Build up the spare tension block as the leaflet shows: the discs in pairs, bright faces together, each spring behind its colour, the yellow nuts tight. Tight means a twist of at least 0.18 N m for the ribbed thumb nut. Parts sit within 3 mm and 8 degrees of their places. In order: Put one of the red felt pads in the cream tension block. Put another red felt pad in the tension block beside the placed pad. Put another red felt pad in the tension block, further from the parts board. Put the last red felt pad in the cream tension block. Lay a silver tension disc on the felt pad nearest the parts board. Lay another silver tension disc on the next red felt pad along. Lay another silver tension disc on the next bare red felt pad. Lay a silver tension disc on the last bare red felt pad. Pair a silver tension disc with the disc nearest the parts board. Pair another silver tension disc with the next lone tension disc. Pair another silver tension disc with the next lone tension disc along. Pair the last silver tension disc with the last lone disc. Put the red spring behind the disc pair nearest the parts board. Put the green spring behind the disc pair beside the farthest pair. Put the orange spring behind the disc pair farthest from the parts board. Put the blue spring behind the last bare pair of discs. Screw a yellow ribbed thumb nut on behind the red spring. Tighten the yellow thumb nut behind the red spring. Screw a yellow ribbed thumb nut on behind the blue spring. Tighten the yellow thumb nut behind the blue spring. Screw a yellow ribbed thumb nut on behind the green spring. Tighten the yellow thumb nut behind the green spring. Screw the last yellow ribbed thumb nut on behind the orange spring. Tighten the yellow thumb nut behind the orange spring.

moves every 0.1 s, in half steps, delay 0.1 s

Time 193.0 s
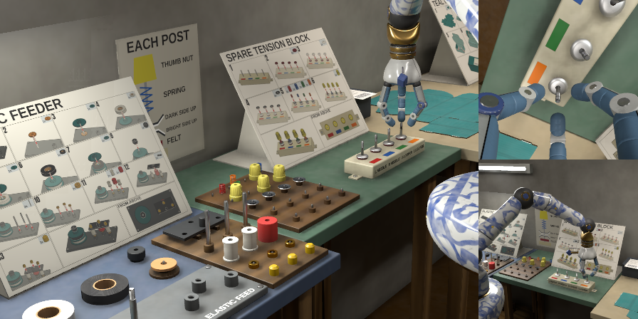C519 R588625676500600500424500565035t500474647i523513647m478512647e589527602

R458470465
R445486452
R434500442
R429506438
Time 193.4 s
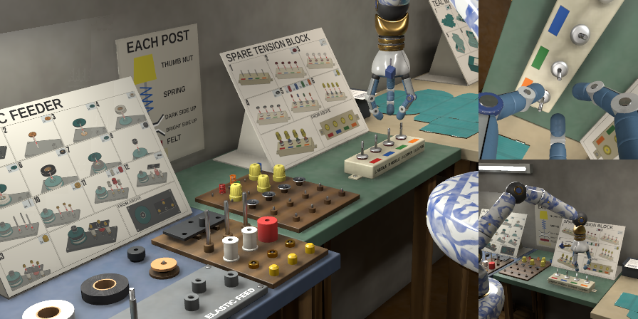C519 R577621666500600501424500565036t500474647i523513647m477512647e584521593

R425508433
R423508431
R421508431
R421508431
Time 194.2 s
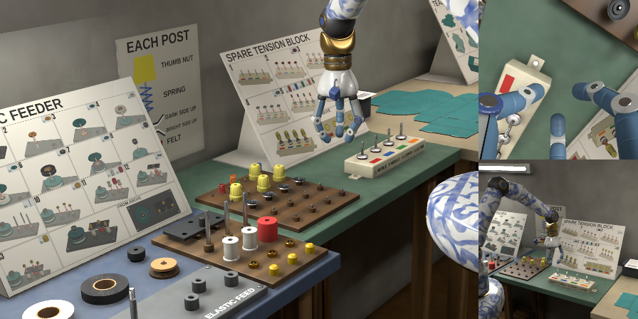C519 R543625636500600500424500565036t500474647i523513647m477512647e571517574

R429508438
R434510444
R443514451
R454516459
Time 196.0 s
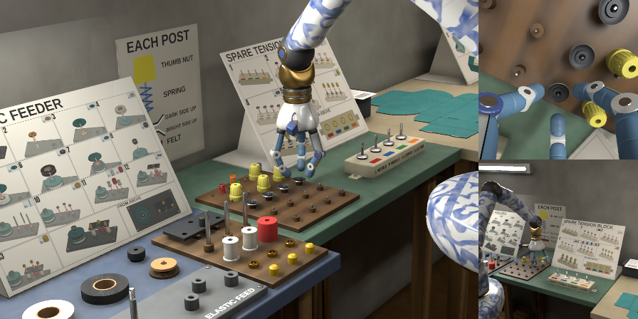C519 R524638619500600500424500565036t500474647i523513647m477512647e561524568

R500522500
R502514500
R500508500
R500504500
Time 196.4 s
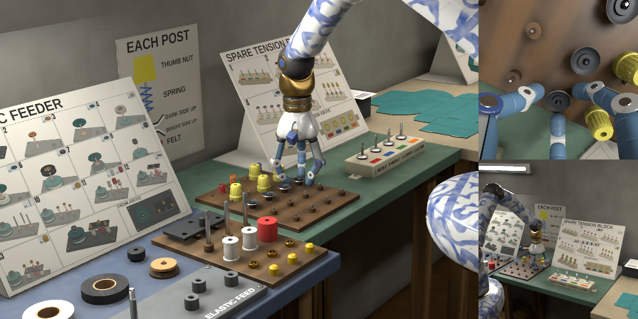C519 R524641620500600500424500565036t500474647i523513647m477512647e560526569

hold
hold
Rt500506500i495497500m505497500
hold
Rt500506500i494497500m506497500
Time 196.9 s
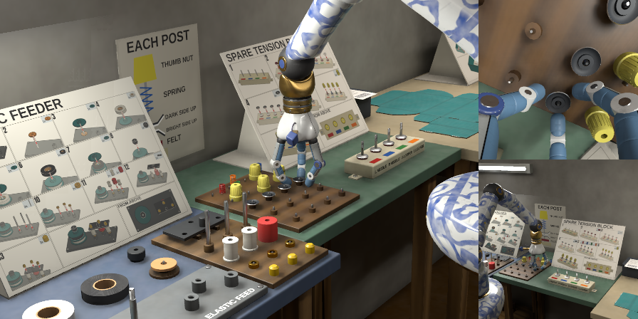C519 R524641620500600500424500565029t500478647i520512647m480511647e560526569

Rt500506499i494497499m506497499
Rt500501499i494497499m506497499
Rt500502499i497498499m502499499
Rt500505498i493496497m506497497
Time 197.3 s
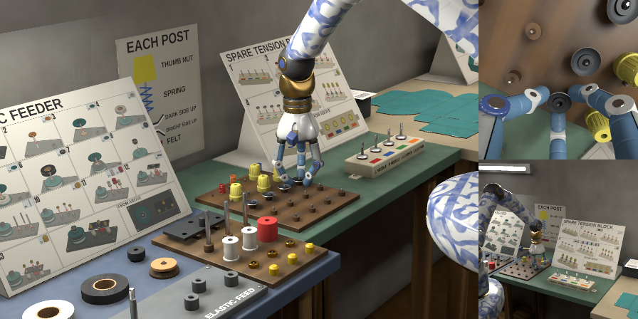C519 R524641620500600500424500565024t500480647i518510648m483509647e560526569

Rt500506498
R500498500
R500490500
R500480500
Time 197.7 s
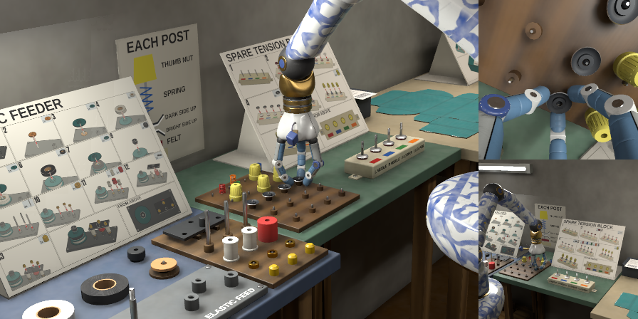C519 R524640620500600500424500565023t500481647i518510647m484509647e560525569

R500472500
R502460500
R502448502
R513442508e520474484
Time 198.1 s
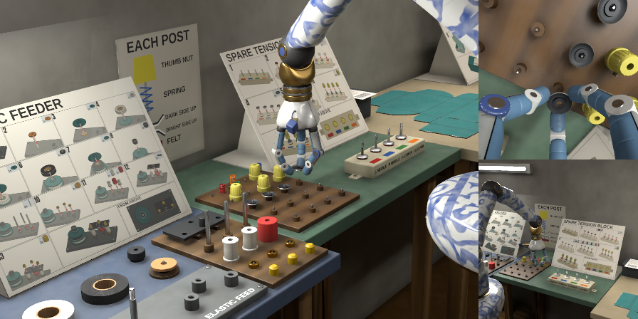C519 R524632620500600500424500565023t500481647i517510647m484509647e563521567

R530440519
R549446532
R568458544
R579472549
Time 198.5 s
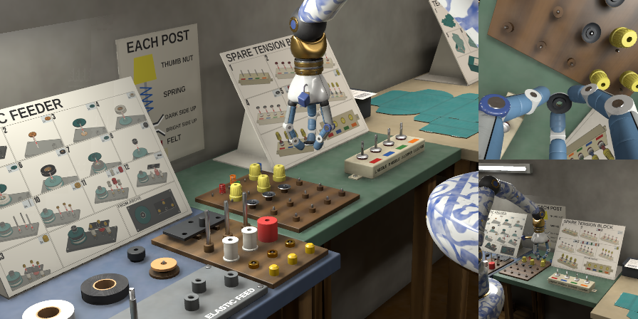C519 R534621626500600500424500565023t500481647i517510647m484509647e570515567

R583480552
R581482551
R573486546
R564492541
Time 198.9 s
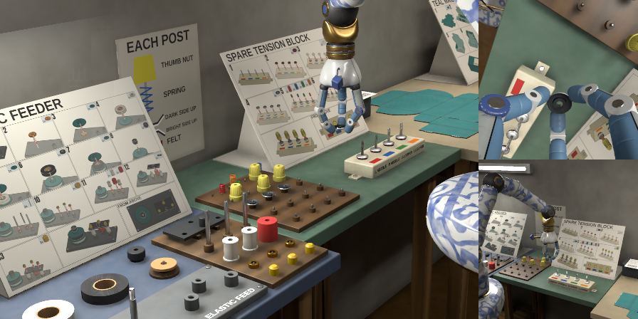C519 R552617637500600500424500565023t500481647i517510647m484509647e578512573

R554498536i494495496
R543508527
R524522515
R509526507
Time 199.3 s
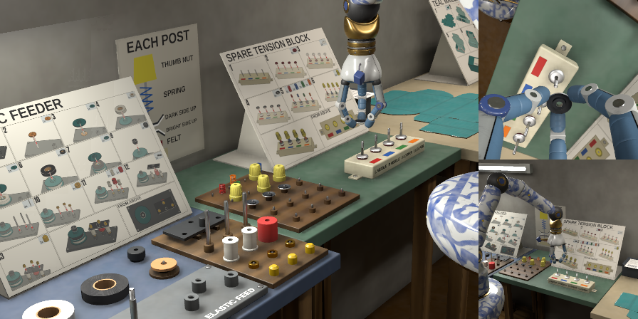C519 R561619643500600500424500565022t500481647i518510646m484509647e580513577

R504520502
R502510500
R500504500
hold
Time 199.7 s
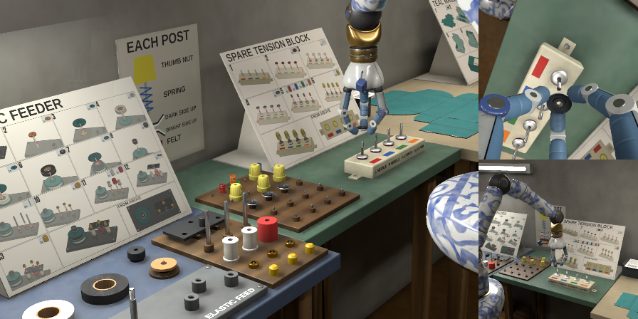C519 R561622644500600500424500565022t500481647i518510646m484509647e579514578

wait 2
R500502498
R500506498
R500512498
R500516498
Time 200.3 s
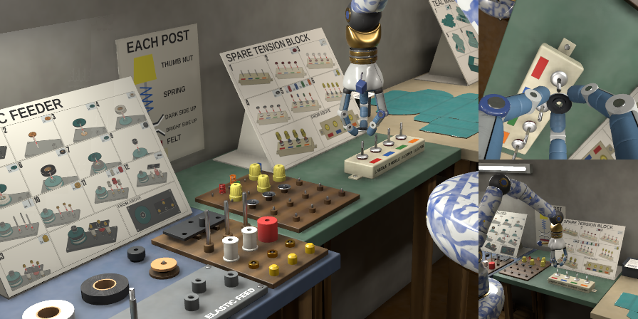C519 R561623643500600500424500565022t500481647i518510646m484509647e579514579

R500518500
R500518500
R500516500i494497498m506497497
R500512500
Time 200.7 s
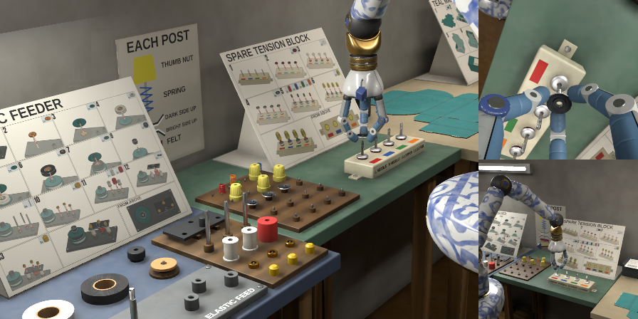C519 R561627643500600500424500565022t500481647i518510646m484509647e578516580

R500510500
R500510500
R500512500
R500516500m505498498e490508503
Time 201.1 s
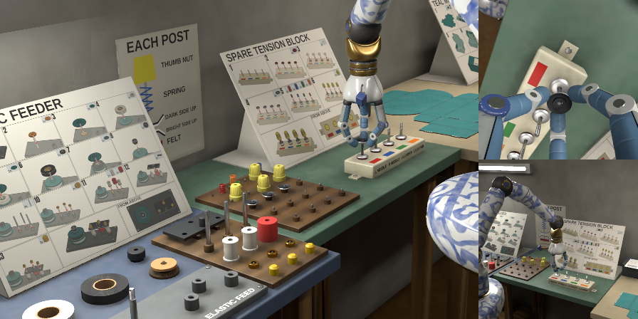C519 R561629643500600500424500565022t500481647i518510647m484509646e577517581

R500520498t500504499i495496498
R500520498
R500518500
R500518500i495497498
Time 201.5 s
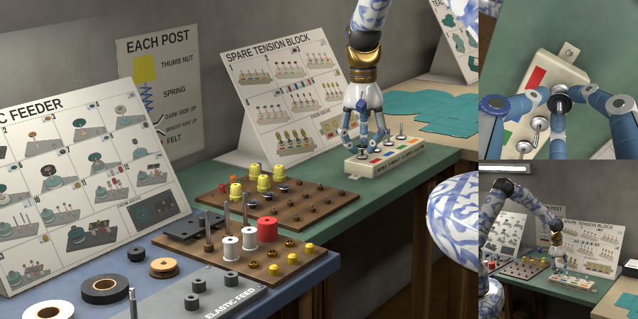C519 R561633643500600500424500565023t500481647i518510647m484509646e575519583

R500514500
R500508500
R500504500
hold
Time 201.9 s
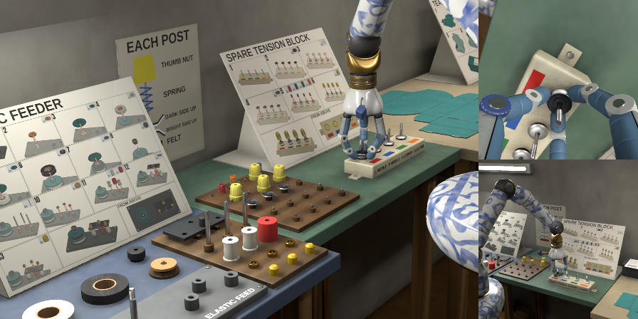C519 R561636643500600500424500565023t500481647i518510647m484509646e575520583

hold
Rt500502499i497498499m503499499
R500498500t500501500i500500501m501500500
R500494500t500499500i501501500m499501500
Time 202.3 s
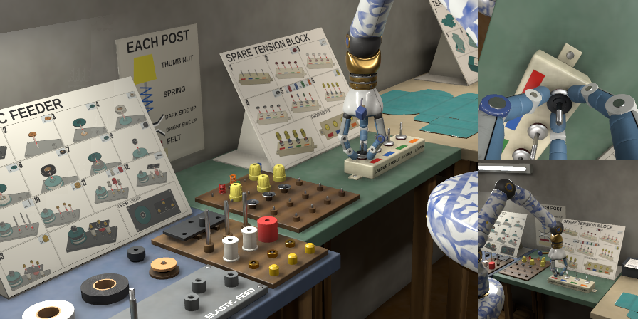C519 R561636643500600500424500565023t500481647i518510647m483509647e575520583

R500488500t500498500i502501500m498501500
R500480500t500497499i502501499
R500472500t500497500i503501500m498501500
R500462500t500494500i504502500m496503500
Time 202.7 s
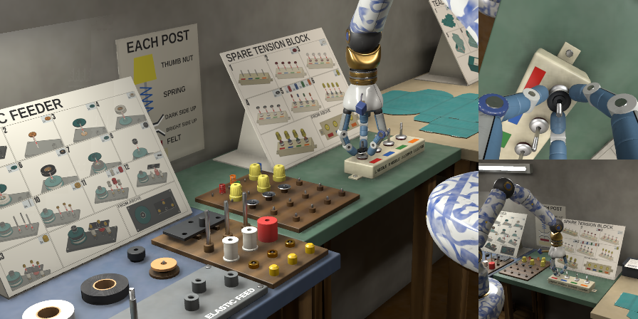C519 R561632643500600500424500565028t500478647i520511647m482510647e576518582

R498452498i503502500
R485454488t500497500i501501500m497502500
R468460476
R448478462
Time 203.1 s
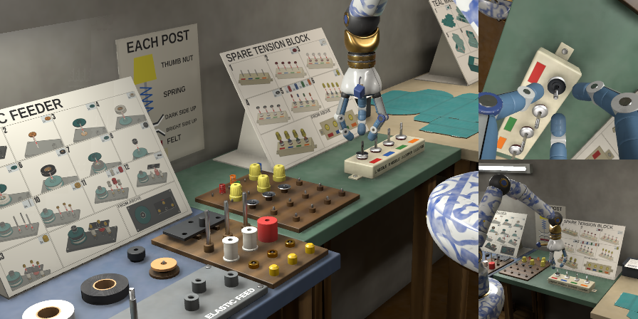C519 R558622641500600500424500565036t500474647i523513647m478513647e578513576

R433494452
R424506445
R420512441
R416514438
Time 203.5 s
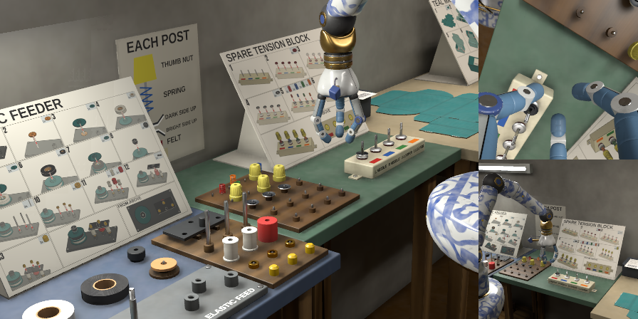C519 R544622631500600500424500565036t500474647i523513647m478513647e574513571

R414514438e464516462
R418512438e464518464
R424512443
R437516453
